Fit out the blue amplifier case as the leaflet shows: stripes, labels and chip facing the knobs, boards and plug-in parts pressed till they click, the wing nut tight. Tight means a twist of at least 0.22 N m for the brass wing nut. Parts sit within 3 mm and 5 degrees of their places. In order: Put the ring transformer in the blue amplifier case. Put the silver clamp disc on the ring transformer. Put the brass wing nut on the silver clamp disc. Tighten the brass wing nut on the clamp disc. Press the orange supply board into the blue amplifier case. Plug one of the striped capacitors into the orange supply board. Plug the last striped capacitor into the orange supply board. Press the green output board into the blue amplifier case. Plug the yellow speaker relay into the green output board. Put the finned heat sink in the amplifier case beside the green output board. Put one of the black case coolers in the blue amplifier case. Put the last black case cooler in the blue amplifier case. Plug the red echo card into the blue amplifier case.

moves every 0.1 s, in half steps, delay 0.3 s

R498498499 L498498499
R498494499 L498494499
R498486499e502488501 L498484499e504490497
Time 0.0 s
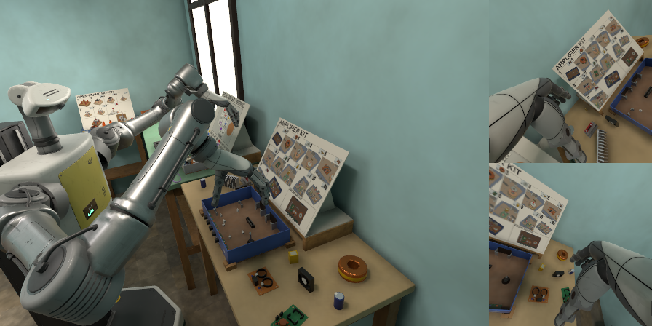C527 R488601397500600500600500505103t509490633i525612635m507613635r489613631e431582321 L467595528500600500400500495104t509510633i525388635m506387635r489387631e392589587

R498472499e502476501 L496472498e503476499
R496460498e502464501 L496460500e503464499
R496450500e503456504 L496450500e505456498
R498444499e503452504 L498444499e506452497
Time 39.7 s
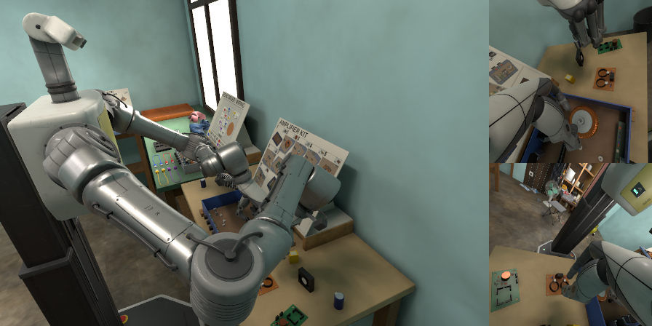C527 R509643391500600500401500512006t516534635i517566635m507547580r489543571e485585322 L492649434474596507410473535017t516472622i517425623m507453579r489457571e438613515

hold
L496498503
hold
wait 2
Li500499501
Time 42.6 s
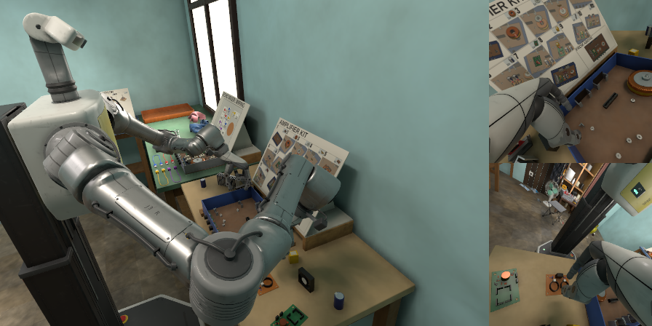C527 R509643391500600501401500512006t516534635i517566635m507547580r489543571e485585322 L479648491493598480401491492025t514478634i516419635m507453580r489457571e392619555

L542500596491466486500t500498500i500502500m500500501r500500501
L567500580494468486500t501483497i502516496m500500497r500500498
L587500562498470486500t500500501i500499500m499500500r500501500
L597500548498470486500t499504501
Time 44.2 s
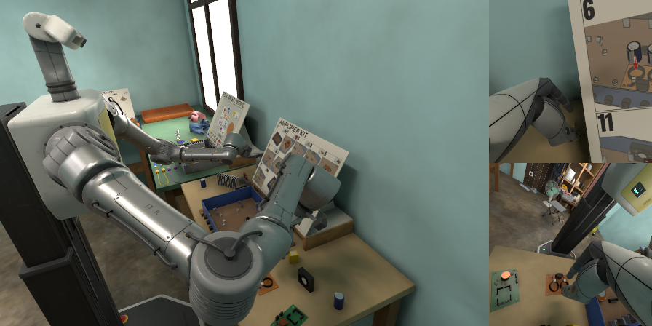C527 R509643391500600500401500512006t516534635i517566635m507547580r489543571e485585322 L515662537532591474424508436020t514475634i517424635m506453580r489457571e391629545

L499498497
hold
hold
hold
L503516499498502499500
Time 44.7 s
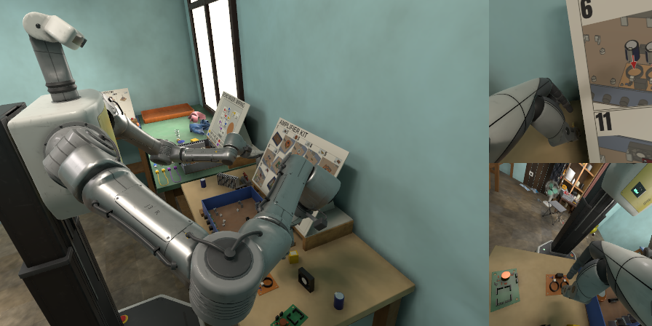C527 R509643391500600500401500512006t516534635i517566635m507547580r489543571e485585322 L515662536532591474424508435020t514475634i517424635m506453580r489457571e391629545

L504534497
L500534500
L496522503504502502500e504500500
L495508506507504504500e508490511
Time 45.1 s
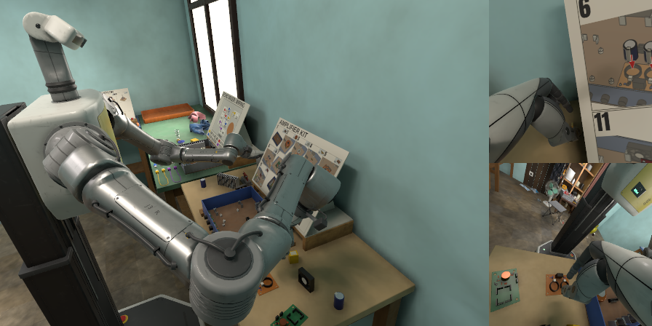C527 R509643391500600500401500512006t516534635i517566635m507547580r489543571e485585322 L515663536532591474424508436020t514475634i517424635m506453580r489457571e392629545

L492500511511506508500
L491496513513508509500
L492496511513510509500
L495498513511508508500
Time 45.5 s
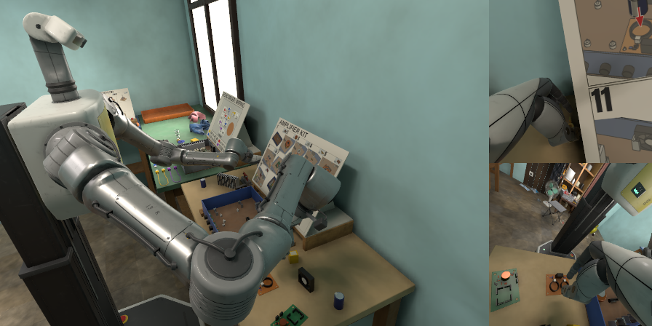C527 R509643391500600500401500512006t516534635i517566635m507547580r489543571e485585322 L515669537530592475422508437020t514475634i517424635m506453580r489457571e392630544

L497498514508506506500
L498498512506506505500
L498498512507506504500
L497498510505506503500
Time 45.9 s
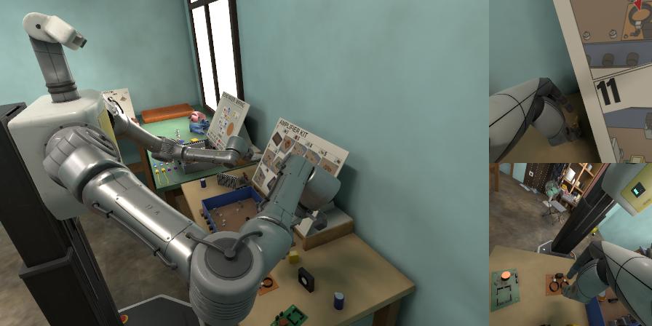C527 R509643391500600500401500512006t516534635i517566635m507547580r489543571e485585322 L514669540523596482418509443020t514475634i517424635m506453580r489457571e393626548

L494498503504504502500
L485500494502504501500
L478502491500504500500
L483500493500504500500
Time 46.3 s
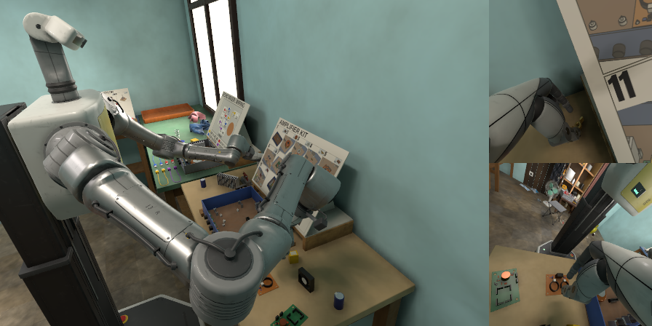C527 R509643391500600500401500512006t516534635i517566635m507547580r489543571e485585322 L514669542519597486416509447020t514475634i517424635m506453580r489457571e394624550

hold
hold
hold
L495498502502478501500t501496500i500503500
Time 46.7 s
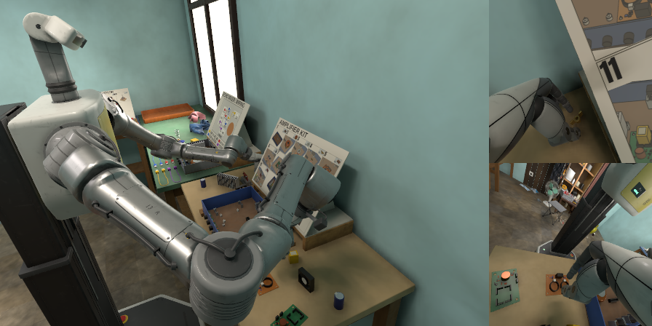C527 R509643391500600500401500512006t516534635i517566635m507547580r489543571e485585322 L511669541518597486414509449020t514475634i517424635m506453580r489457571e392624551

L492498503503456504500t501494500i500504500
L490500502503446504500
L493500501504448502500t501496500i500504500e531524453
L496500500504466502500t501497500i500504500
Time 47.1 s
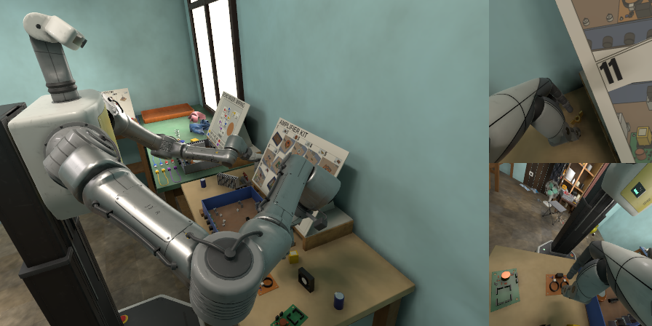C527 R509643391500600500401500512006t516534635i517566635m507547580r489543571e485585322 L511669541518598488417509445019t515474634i517425635m506453580r489457571e392625549

L497498501t501497500i500504500
Lt501497500i500505500
Lt501497500i500505500
Lt501497500i500505500
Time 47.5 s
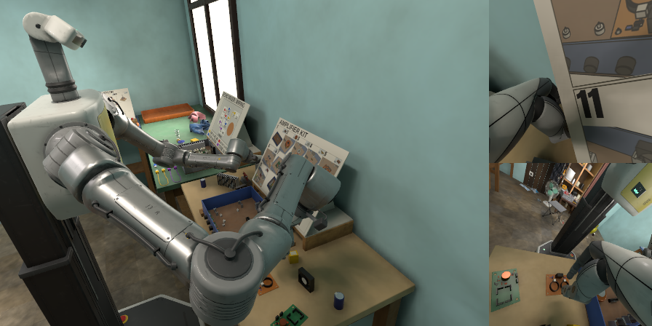C527 R509643391500600500401500512006t516534635i517566635m507547580r489543571e485585322 L510669542519598495439508421010t516468634i517429635m506453580r489457571e396630541

L498498499t500497500i500505500
Lt500497500i500505500
Lt500497500i500505500
Lt501496500i501505500
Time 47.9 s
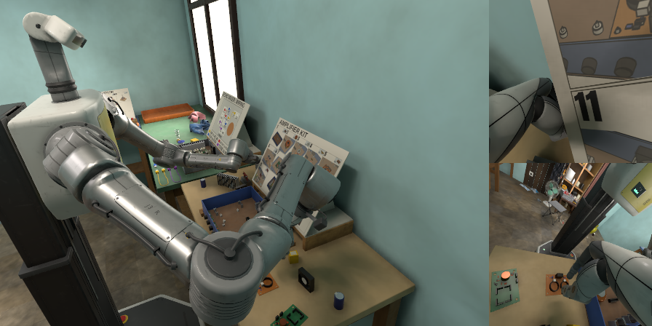C527 R509643391500600500401500512006t516534635i517566635m507547580r489543571e485585322 L509669542519598496440508421004t516464634i517435636m506453580r489457571e397630541

Li501506500
Lt501496500
Lt500499500i500502499
Lt500492497i501509496m501500499r500499499
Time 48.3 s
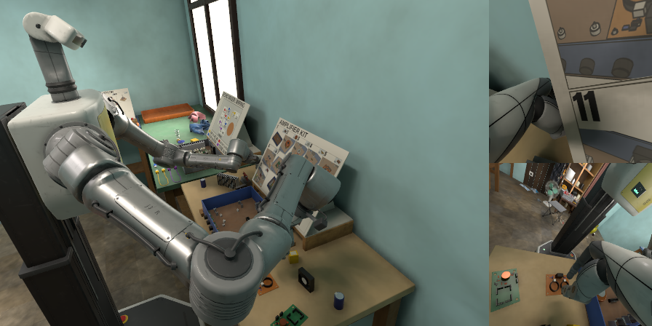C527 R509643391500600500401500512006t516534635i517566635m507547580r489543571e485585322 L509669542519598496440508421000t517460634i517441636m506453580r489457571e397630540

Lt502484494i503517493m501500496r500500497
Lt502479492i504521491r500500497
L497496501t502480492m500500496r500500497
L497488501t502480492m500500497r500500497
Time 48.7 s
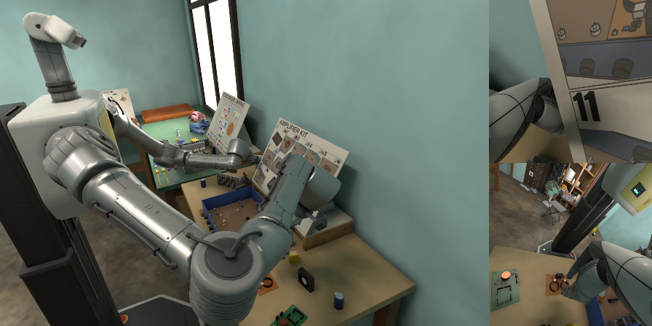C527 R509643391500600500401500512006t516534635i517566635m507547580r489543571e485585322 L509669542519598496440508421000t517459634i518443635m506453580r489457571e397630540

L497474501t502480492m500500497r500500497
L500448500t502480492m500500497r500499497
L496422498t502480492m500500497r500499497
L482414495500502500500t502480492m500500497r500499497
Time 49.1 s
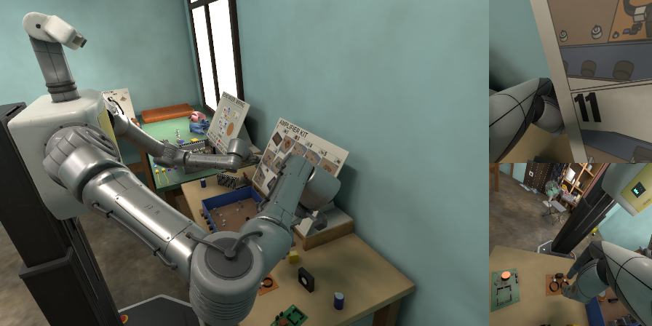C527 R509643391500600500401500512006t516534635i517566635m507547580r489543571e485585322 L509669542519598496440508421000t517458634i518445635m507453575r489457567e397630541

L462424487500506500500t502480492m500500497r500499497e489484526
L434452475500510500500t502480492m500499497e459496526
L410478464499516502500t502480492r500499498e432508523
L398494458499520502500t502480492m500499499r500498499e418512518
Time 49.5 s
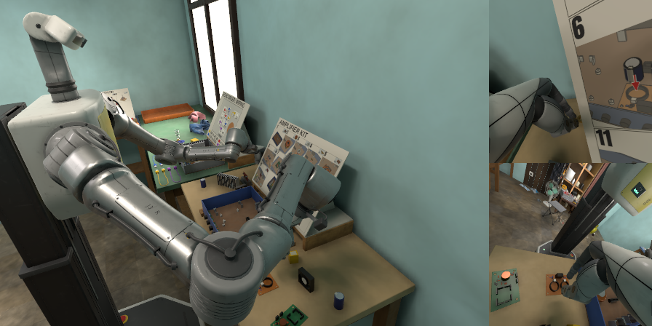C527 R509643391500600500401500512006t516534635i517566635m507547580r489543571e485585322 L508655542519598496439509421000t517458634i518445635m507453571r489456563e398628543

L398498453499520502500t502480492m500499499e416512515
L406502442499520502500t502480492e427510507
L420502429499522502500t502480492e442510499
L446502413499524502500t502480492e474514489
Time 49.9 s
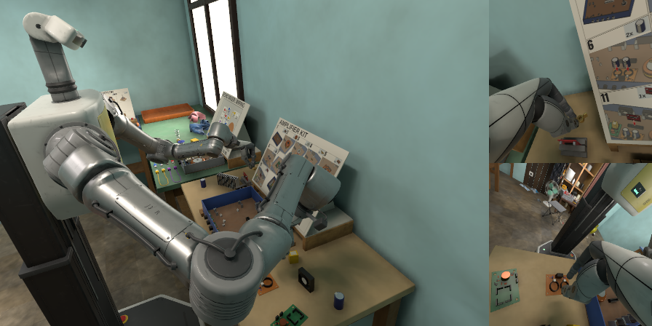C527 R509643391500600500401500512006t516534635i517566635m507547580r489543571e485585322 L492648535519598494432509428000t517458634i518445635m507452568r489454560e385629548

L471502399499524502500t502480492e507518479
L496502392499522502500t502480492e537522468
L514500392499520502500t502480492e554522461
L523498392499518502500t502480492e563520456
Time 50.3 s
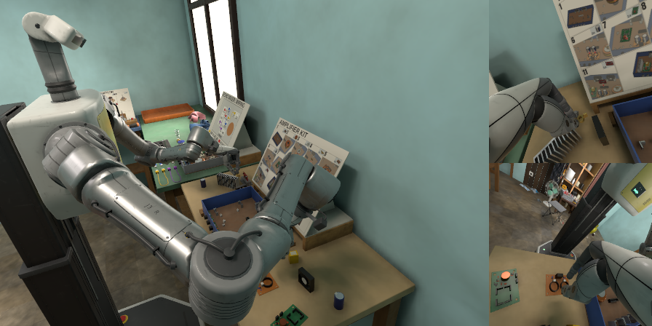C527 R509643391500600500401500512006t516534635i517566635m507547580r489543571e485585322 L476648520518598492421509439000t517458634i518445635m507451568r489453560e372631548

L523498392497518501500t502480492e564516455
L522498394498520499500t502480492e563514454
L523498395500520500500t502480492e562512451
L523498395500518500500t502480492e562508447
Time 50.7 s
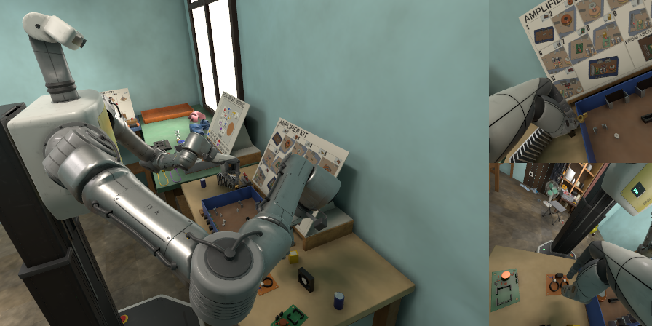C527 R509643391500600500401500512006t516534635i517566635m507547580r489543571e486585322 L477649498516598490413509451000t517458634i518445635m507451568r489453560e382636540

L523498395498518499500t502480492e560506446
L522498394498520499500t502480492e556504446
L522498394498520499500t502480492e556500444
L522498397498518499500t502480492e555496443
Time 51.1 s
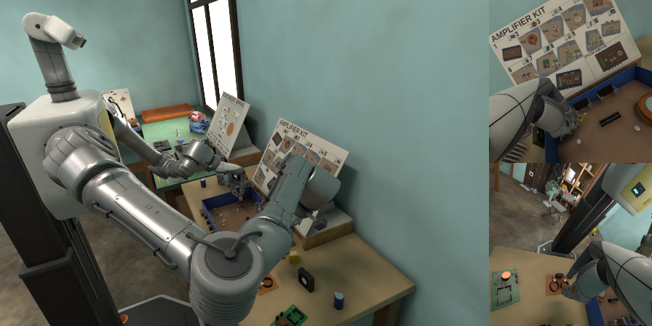C527 R509643391500600500401500512006t516534635i517566635m507547580r489543571e485585322 L482649475514598488407509463000t517458634i518445635m507451568r489453560e395638529

L522500398498518499500t502480492e550494443
L519512413498516499500t502480492e535496451
L514524435498512499500t502480491e520500465
L506520467t502480491
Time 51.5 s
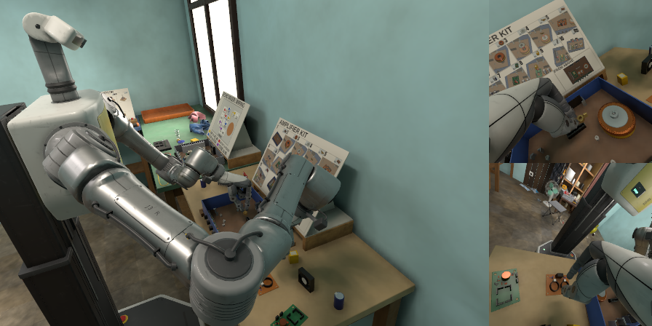C527 R509643391500600500401500512006t516534635i517566635m507547580r489543571e485585322 L487649452512598486403509476000t517458634i518445635m507451568r489453560e407639517

L498508490t502480492
Lt502480492
Lt502480492
Lt502480492
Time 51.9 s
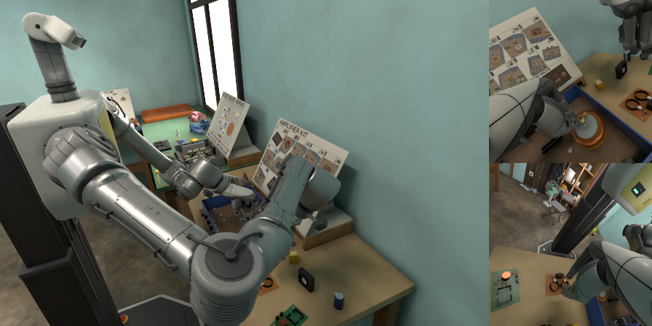C527 R509644391500600500401500512006t516534635i517566635m507547580r489543571e485585322 L491652437511598485402508484000t517458633i518445635m507451568r489453560e413638509

Lt502480492
Lt502480492
L498498504t502480492
Lt502480492
Lt502480492
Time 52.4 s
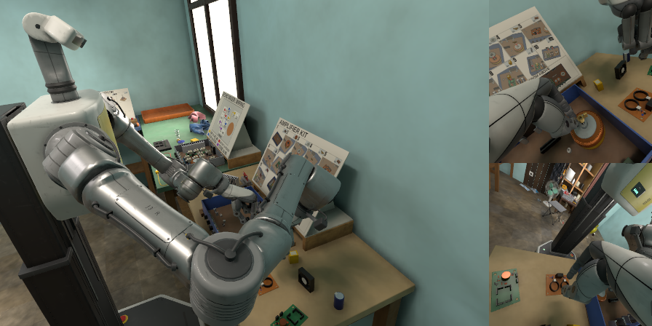C527 R509643391500600500401500512006t516534635i517566635m507547580r489543571e485585322 L491653437511598484402509484000t517458634i518445635m507451568r489453560e412639509

Lt502480492
Lt502480492
L497502501t502480492
L497508501498500499500t502480492
L497510501t502480492
L497512501t502480492
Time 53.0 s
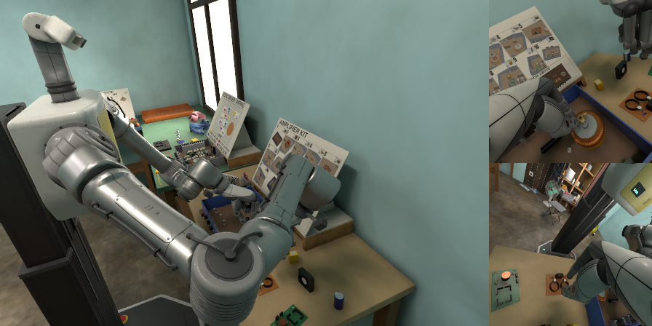C527 R509643391500600500401500512006t516534635i517566635m507547580r489543571e485585322 L491653438511598484402509484000t517458634i518445635m507451568r489453560e412639509

L497508501t502480492
Lt502480492
Lt502480492
Lt502480492
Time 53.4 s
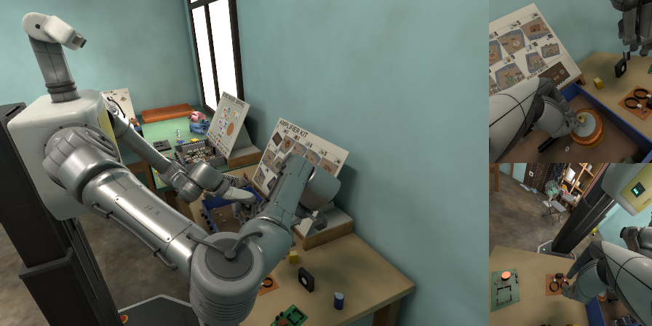C527 R509643391500600500401500512006t516534635i517566635m507547580r489543571e485585322 L491655438512598483402509484000t517458634i518445635m507451568r489453560e411639509

Lt502480492
Lt501490496i502510496
L497500501t500501500i500501500
Li500499500
hold
Lt500501500i500500499
Li500499500
L497492501t499505500i499495500m500500501
L497480501t499507500i499490499m500500502r500502505
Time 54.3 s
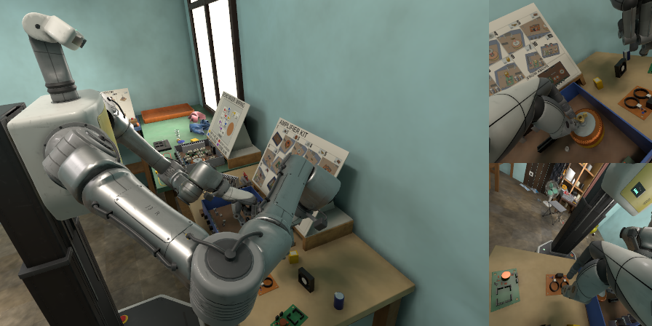C527 R509643391500600500401500512006t516534635i517566635m507547580r489543571e485585322 L491655438512598483402509484000t517460634i518443636m507451567r489453560e410639509

R490500519498504499500 L494472512500514500500m500502507r500501505
R475506552498512499500 L482468534501536498500t499502500i499495500m500501505r500501506
R463508580500518500500 L468474558504560497500t500499501m500501507r500501505e489454625
R459508587500520500500 L457484577504584497500m499500506r500502505e479422665
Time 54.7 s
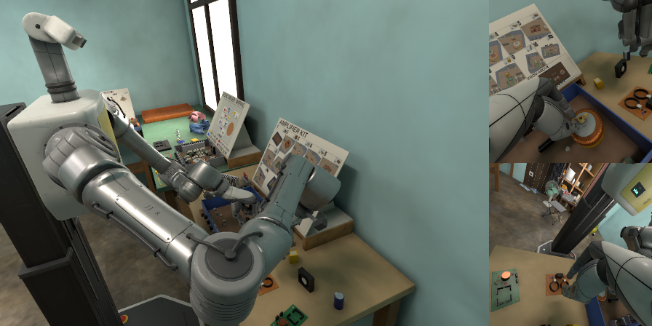C527 R509643391500600500401500512006t516534635i517566635m507547580r489543571e486585322 L490654438511598483402509484003t516464634i517438635m507451569r489454561e411639509

R459508587500520500500 L452494588504598500500m499500506r500502504
R460510585502520501500 L448496590504602500500m500500502
R461512583503518499500 L448496590504602500500m500500501
R462512582501518498500 L450496591502602501500m500500501
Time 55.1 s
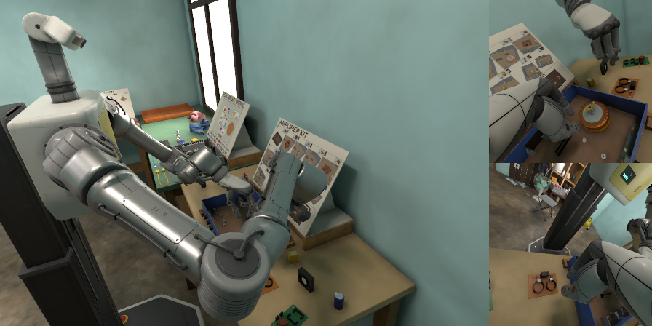C527 R503645404500600499403500523006t516534635i517566635m507547580r489543571e488590328 L485650448506598483404510525007t516466635i517433635m507453577r489456569e409630532

R463512580501518498500 L452496592502598501500e520340574
R466514573503518499500 L453494590504596502500e520384540
R473514556502514501500 L451492585504598502500
R484508526 L449492584502600501500
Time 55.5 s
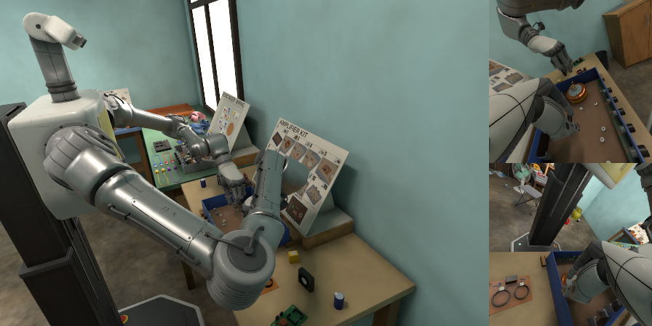C527 R496648422500600499407500536006t516534635i517566635m507547580r489543571e490597337 L474650467495599488446508584006t516465635i517433635m507453580r489457571e408598562

R495500506 L448494586502602501500
L447496588500602500500
L447498588498602499500
L447498588499602497500e515480497
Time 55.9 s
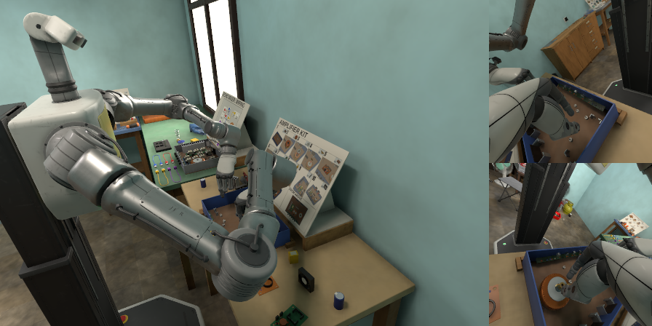C527 R491651434500600499411500545006t516534635i517566635m507547580r489543571e490602344 L464649486492600496513505599006t516465635i517433635m507453580r489457571e411581567

L447498589499602497500e509478500
L446498591499602497500e497482505
L447500589501602498500e494466511
L447500589501602498500e494434515
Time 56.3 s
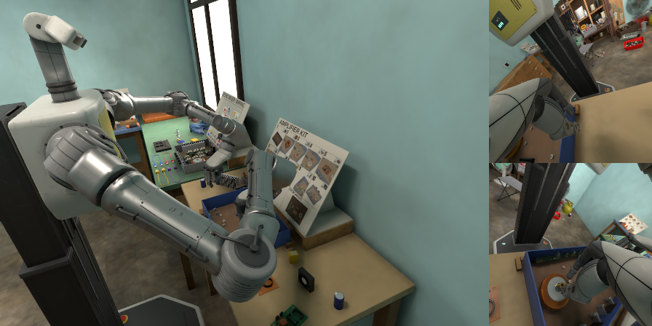C527 R491651434500600499411500545006t516534635i517566635m507547580r489543571e490602343 L453649504494600500576505564006t516465635i517433635m507453580r489457571e412578568

L447500588499604497500e484434517
L450500582499602497500e472440519
L459516566499584497500e469470516
L473538542501548498500e477504510
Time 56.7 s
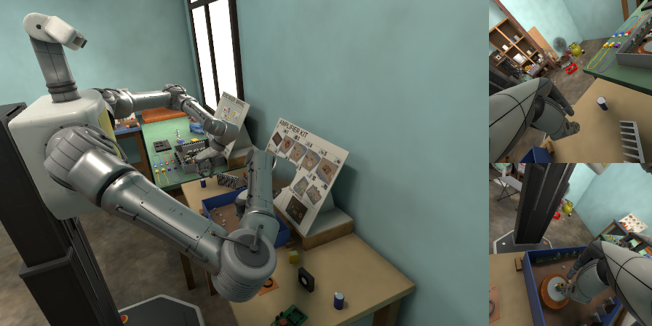C527 R491651434500600499411500545006t516534635i517566635m507547580r489543571e490602343 L443649523498600501600502496006t516465635i517433635m507453580r489457571e409569571

L483546523
L493528510503504499500
hold
hold
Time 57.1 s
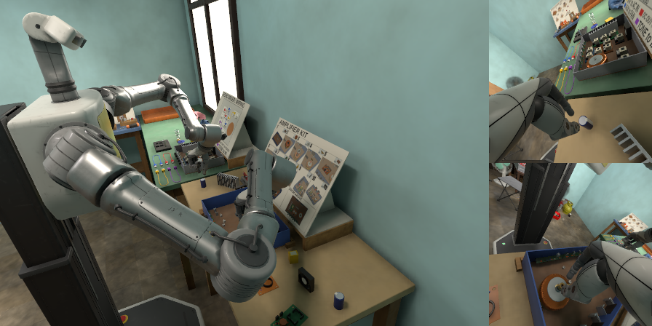C527 R490650434500600500411500545006t516534635i517566635m507547580r489543571e490602343 L435653537500600499582499442006t516465635i517433635m507453580r489457571e403562575

hold
hold
hold
L499500497
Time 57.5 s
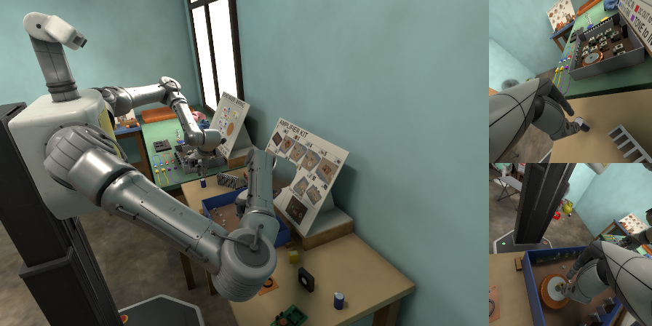C527 R491651434500600499411500545006t516534635i517566635m507547580r489543571e490602343 L434657538500600500581500441006t516465635i517433635m507453580r489457571e402564575

hold
hold
hold
R498498499501500498500
R499498497
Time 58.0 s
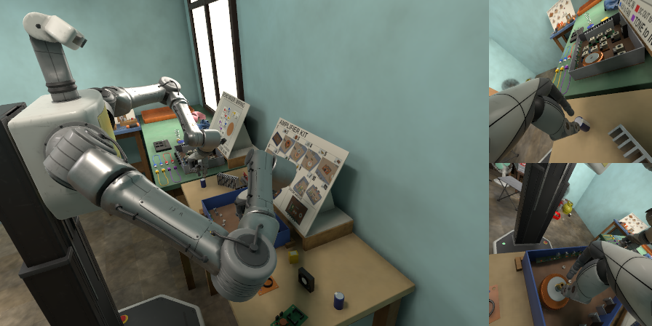C527 R491651434500600499411500545006t516534635i517566635m507547580r489543571e490602343 L434657538500600500581500441006t516465635i517433635m507453580r489457571e402565575

R499508497
R499518497
R498522499
R498520499500506500500
R496514498500542500500
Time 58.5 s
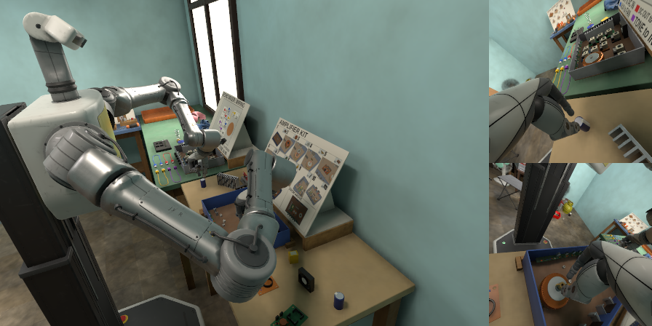C527 R491651434500600500411500545006t516534635i517566635m507547580r489543571e490602343 L434657538500600500581500441006t516465635i517433635m507453580r489457571e402565575

R496506498501584498500
R499500497501604498500
R497498496503608499500
R498498499503608499500e419558451
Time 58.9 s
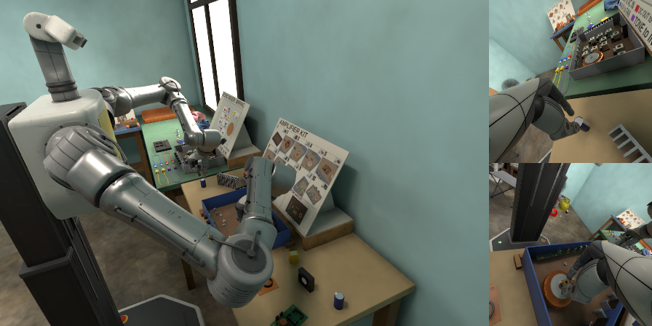C527 R491656434500600499417500555006t516534635i517566635m507547580r489543571e487605341 L435657538500600500581500441006t516465635i517433635m507453580r489457571e402565575

R498498499503608499500
R498498499501610498500e403598504
R498498499502610496500t500501499
R498498499500610496500i499499500
